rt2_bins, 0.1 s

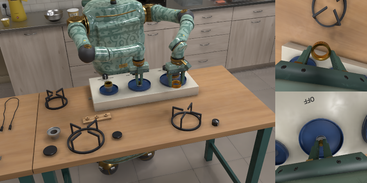R 364 12 86, 0 0 -100, 24 97 0, 13. L 577 131 159, 0 -1 -100, -11 -99 1, 58. Base. Camera 1706 -596 947, -77 34 -53, 43 90 -4

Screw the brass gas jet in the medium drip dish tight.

0 128 128 128 128 128 88 255 128 128 128 128 128 128 148 128 128 128
